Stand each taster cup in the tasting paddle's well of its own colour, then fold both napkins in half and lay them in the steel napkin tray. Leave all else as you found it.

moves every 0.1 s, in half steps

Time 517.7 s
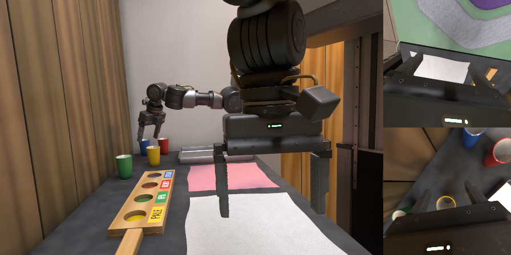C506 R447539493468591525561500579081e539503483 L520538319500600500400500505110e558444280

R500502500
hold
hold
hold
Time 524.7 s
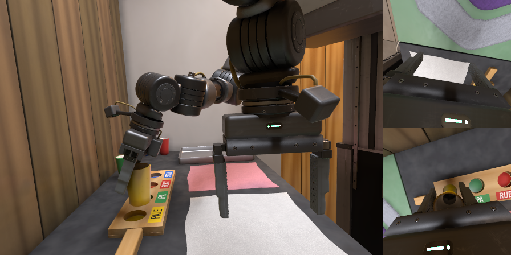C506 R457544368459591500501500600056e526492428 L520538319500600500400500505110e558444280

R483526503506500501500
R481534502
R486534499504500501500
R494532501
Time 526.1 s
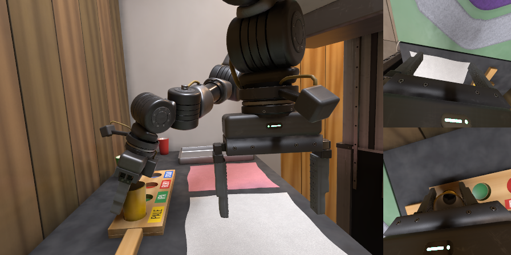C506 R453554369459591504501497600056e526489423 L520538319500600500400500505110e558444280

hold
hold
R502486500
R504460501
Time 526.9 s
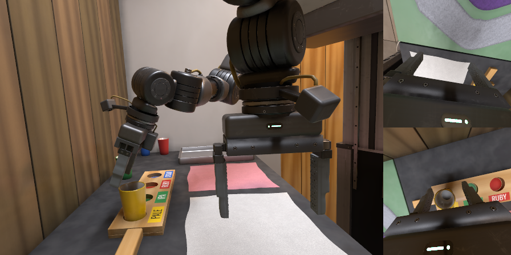C506 R454539373458591503501497600072e524491432 L520538319500600500400500505110e558444280

R475494605498500500500
R473504613
R474506611500500500503
R474504609500500500500
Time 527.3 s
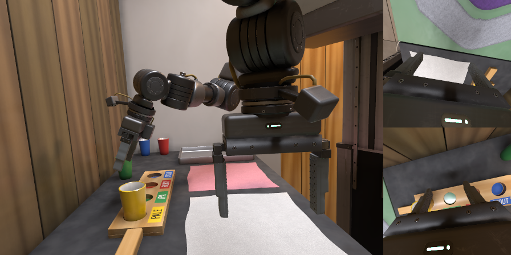C506 R449538395459591502501498600075e526497447 L520538320500600500400500505110e558444280

R474504609
R474504609
R474504611498500500504
R474504611
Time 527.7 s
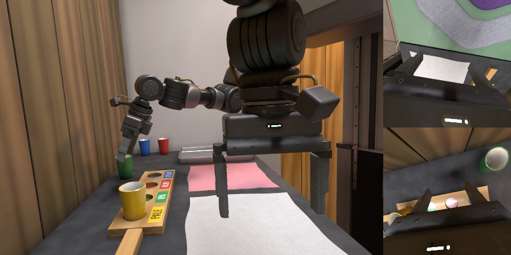C506 R443538417459591501501499600079e530501457 L520538319500600500400500505110e558444280

R474504609
R474504609
R475504603500502500503
R478502591
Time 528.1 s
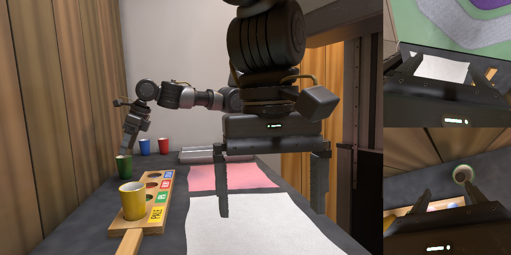C506 R438539439459591500501500600082e534503460 L520538319500600500400500505110e558444280

R485502566500500500500
R493504533
hold
hold
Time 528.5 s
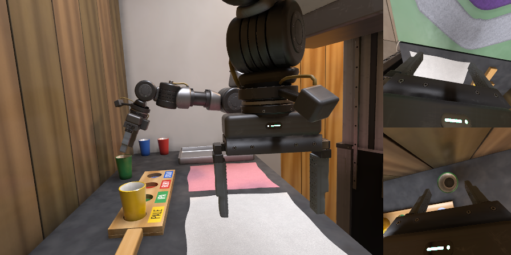C506 R436539448459591500501500600082e534503461 L520538319500600500400500505110e558444280

hold
hold
hold
R492522500
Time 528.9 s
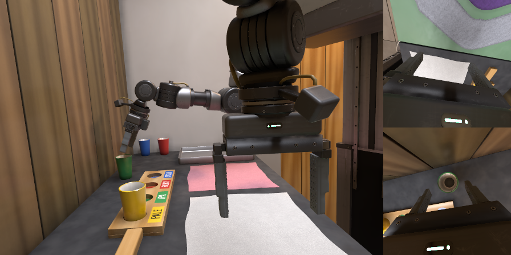C506 R436539448459591500501500600082e534503461 L520538319500600500400500505110e558444280

R482544500
R476558499
R474560499
R478560500
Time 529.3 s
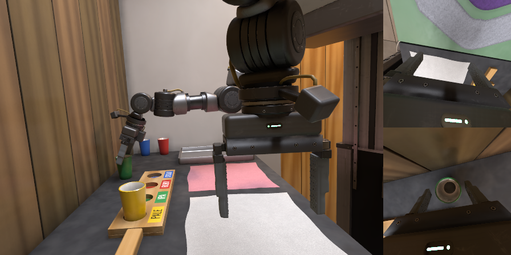C506 R431551448459591501501500600082e531501460 L520538319500600500400500505110e558444280

R482550500
R489530502
R496512501
hold
R500502500500500500467
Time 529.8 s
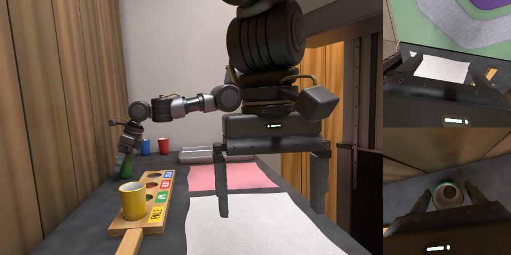C506 R429556448459591500501500600082e528500459 L520538319500600500400500505110e558444280

hold
hold
hold
hold
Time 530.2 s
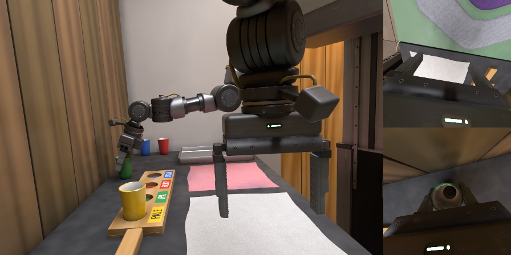C506 R429556448459591500501500600056e528500459 L520538319500600500400500505110e558444280

hold
hold
R500500500500500500492
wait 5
R500472500
R503444495
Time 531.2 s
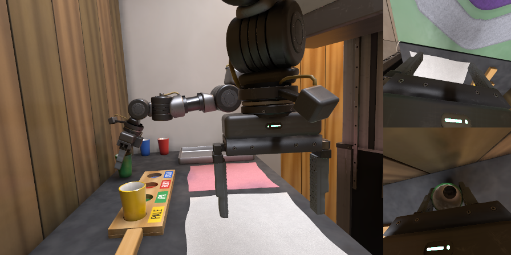C506 R429552448459591500501500600056e528500459 L520538319500600500400500505110e558444280

R514430472
R529438445
R541462418
R548488402
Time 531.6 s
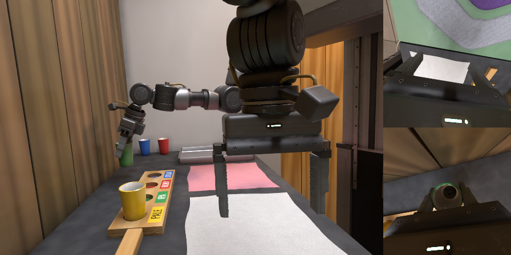C506 R435542436459591501501500600056e531501458 L520538319500600500400500505110e558444280

R552504394
R552506394
R554506392
R552506394
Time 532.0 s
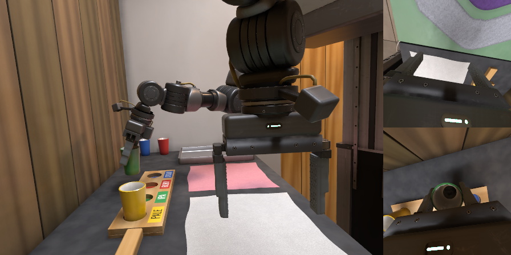C506 R446542414459591501501500600056e532502456 L520538319500600500400500505110e558444280

R552506394
R552504394
R545504407
R538504424
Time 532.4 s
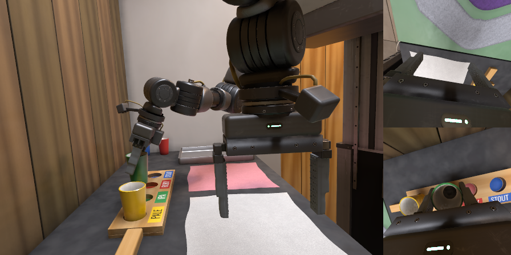C506 R455543394459591501501500600056e531500450 L520538319500600500400500505110e558444280

R524504454
R509500484
hold
hold
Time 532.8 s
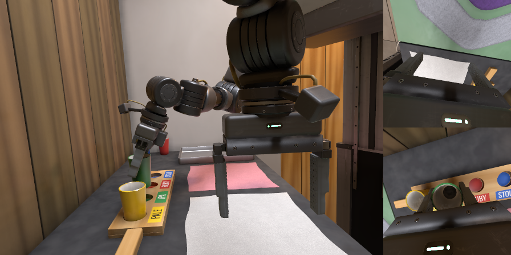C506 R458543390459591500501500600056e530500447 L520538319500600500400500505110e558444280

hold
R500502500
hold
hold
hold
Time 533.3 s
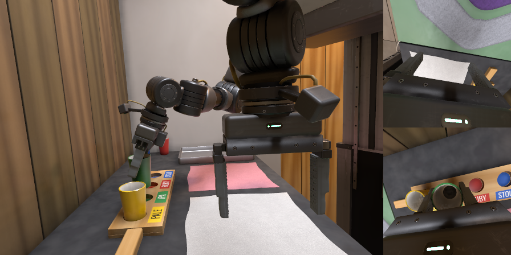C506 R457543390459591501501500600056e530500447 L520538319500600500400500505110e558444280

R500522498
R500542498
R502550498
R502540498
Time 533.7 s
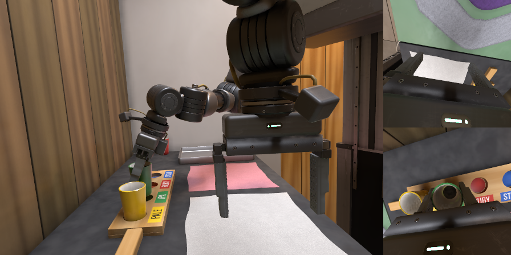C506 R457549390459591501501500600056e532500445 L520538319500600500400500505110e558444280

R502530500
R500520500
R500510500
hold
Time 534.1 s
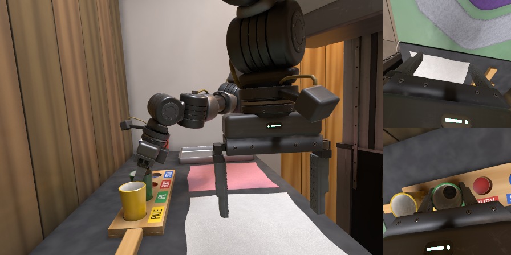C506 R458554390459591501501500600056e534501444 L520538319500600500400500505110e558444280

hold
R500502500500500500513
hold
hold
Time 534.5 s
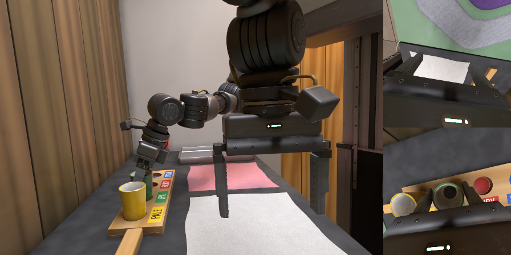C506 R458554390459591500501500600069e534501444 L520538319500600500400500505110e558444280

hold
R502486500
R504458501
R506432513500504500500
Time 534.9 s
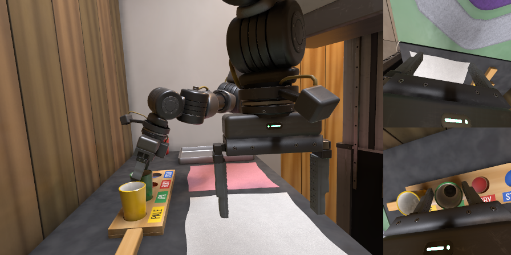C506 R458550390459591500501500600069e533501445 L520538319500600500400500505110e558444280

R507422534500510500500
R506438564500520500500
R502468594500530500500
R497494616500536498503
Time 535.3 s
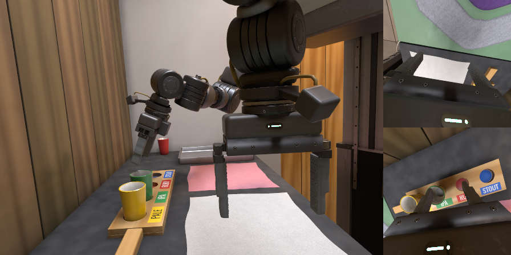C506 R459538404459591507516500599069e527499457 L520538319500600500400500505110e558444280

R497504626500538498500
R498504624500538500504
R498504622500538500500
R499502620500538500500
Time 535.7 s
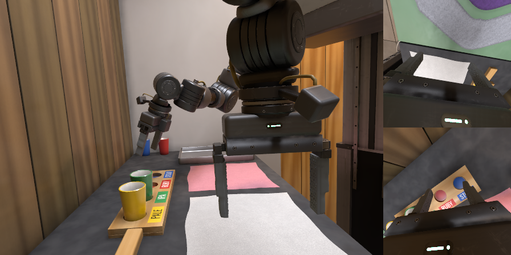C506 R458538429463591516542501591073e528499473 L520538319500600500400500505110e558444280

R498502622502538500500
R499504620502538500500
R498504622500538498503
R501504618500536498500
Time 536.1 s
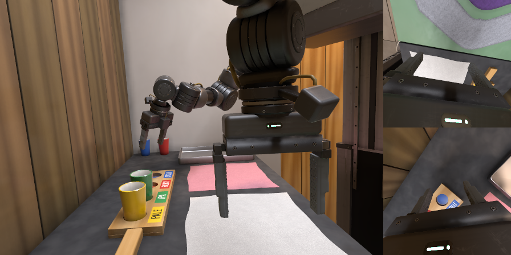C506 R458538454469592526564500577076e530497486 L520538319500600500400500505110e558444280

R500502620500538500500
R499504620502538500500
R499504620502538500500
R499504618500536500500
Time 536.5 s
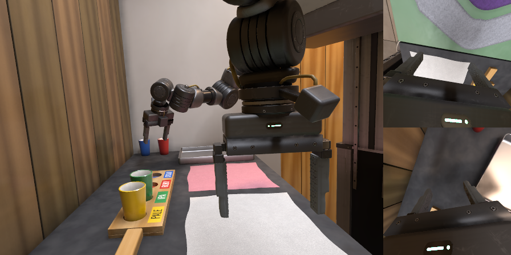C506 R458538478476591533582500557076e533496495 L520538319500600500400500505110e558444280

R501504618500538500503
R502504621500538500500
R501502618502538500500
R501502618502538500500
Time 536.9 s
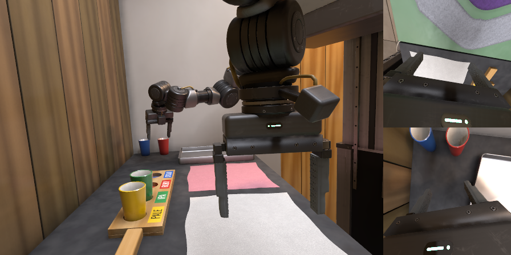C506 R458539500485592537593501537079e535495499 L520538319500600500400500505110e558444280

R499502618502538498500
R500504612500536498503
R500502604500532500500
R501502578502524500500
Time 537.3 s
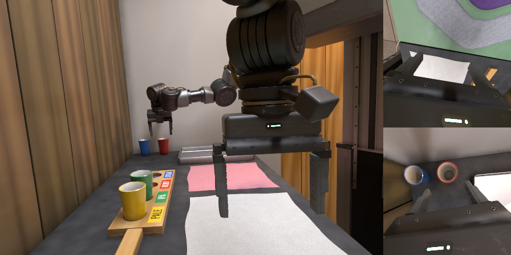C506 R458539525496592540600500509082e532494500 L520538319500600500400500505110e558444280

R500502541502512500500
hold
hold
hold
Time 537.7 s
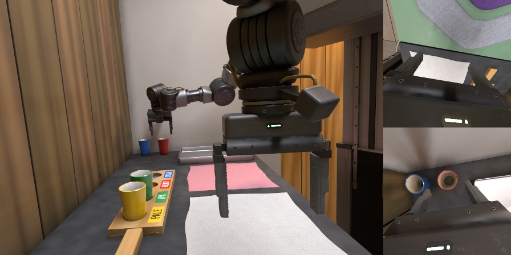C506 R458539528497591540600500506082e531493500 L520538319500600500400500505110e558444280

hold
hold
R500522510
R500544522
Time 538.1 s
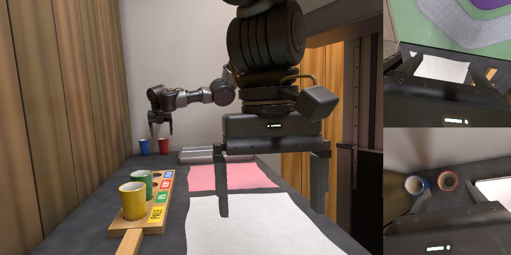C506 R458540529497591541600500507082e531493499 L520538319500600500400500505110e558444280

R500558529
R500562531
R500560529
R501552525
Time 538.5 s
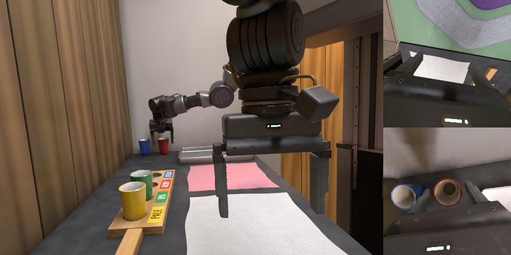C506 R458553535498591540600500507082e529496491 L520538319500600500400500505110e558444280

R501534515
hold
hold
R500500500500500500467
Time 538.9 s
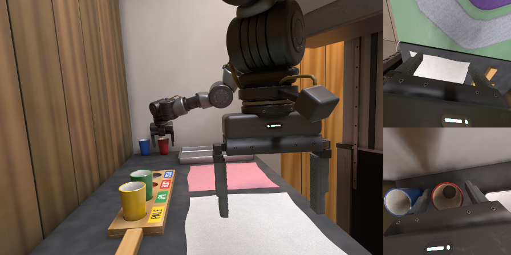C506 R458556536497591540600500507082e528496489 L520538319500600500400500505110e558444280

hold
R500502502
hold
hold
hold
R500502500500500500492
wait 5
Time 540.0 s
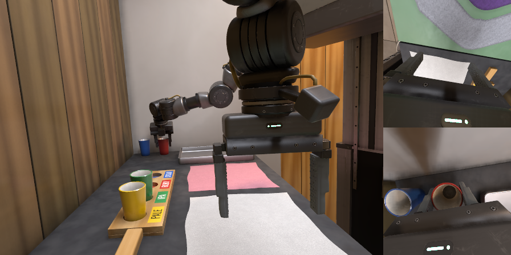C506 R458556536497591540600500507056e528496489 L520538319500600500400500505110e558444280

R500474500
R501446496
R499428475500494500500
R501434445500486500500
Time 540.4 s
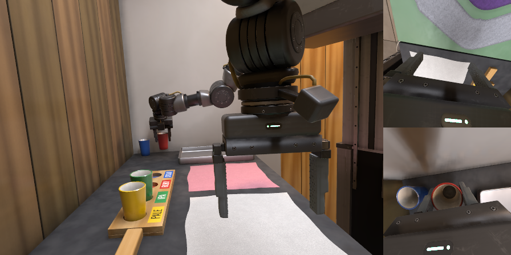C506 R458549536497591540600500507056e530495494 L520538319500600500400500505110e558444280

R501458413500476500500
R501486394500472500500
R499502384500468500500
R499504384500468500500
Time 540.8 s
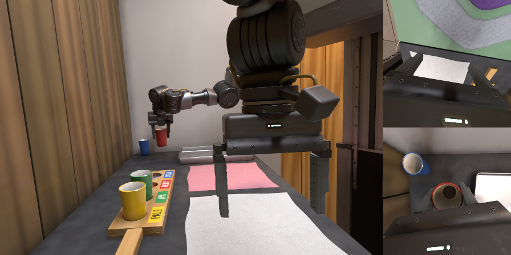C506 R458541515489591540597500526056e536496498 L520538319500600500400500505110e558444280

R499504384498468500500
R501504384498468500500
R499504384498468500500
R499504382500468500500
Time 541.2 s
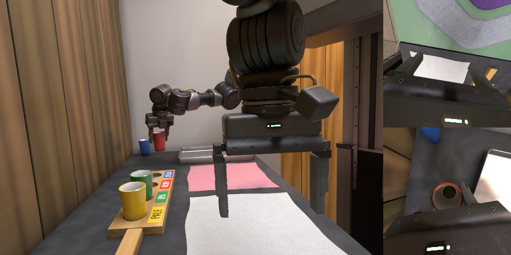C506 R458542492481591536588500547056e536497496 L520538319500600500400500505110e558444280

R499502382500468500500
R499502384500468500500
R499502382498468500500
R501502380498470500500
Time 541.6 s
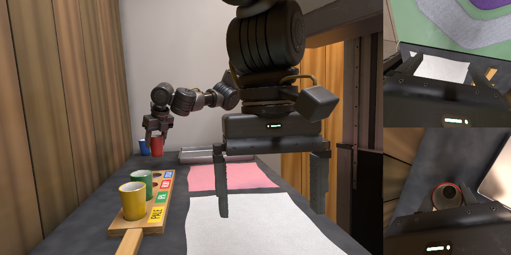C506 R458542468473591531576500565056e533498490 L520538319500600500400500505110e558444280

R501502382498470500500
R501502384500468500500
R501504382500468500500
R501504384500468500500
